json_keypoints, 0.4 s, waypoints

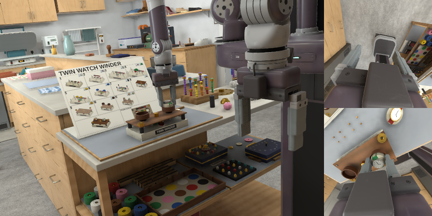R 158 -449 110, 0 0 -100, -93 37 0, 42. L 405 174 195, 0 0 -100, 0 -100 0, 94. Base. Camera 842 469 401, -56 -79 -26, -79 60 -10
{"right": {"points": [158.8, -448.6, 230.0, 187.3, -460.6, 110.0, 129.4, -437.5, 110.1]}, "left": {"points": [405.5, 174.3, 315.2, 405.2, 117.5, 195.2, 405.2, 231.5, 195.3]}, "base": [0.0, 0.0, 0.000]}

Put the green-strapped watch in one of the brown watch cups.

{"right": {"points": [158.1, -448.0, 228.8, 185.6, -459.5, 108.8, 130.0, -437.3, 108.8]}, "left": {"points": [405.2, 174.6, 315.2, 405.1, 117.6, 195.2, 405.1, 231.6, 195.2]}}
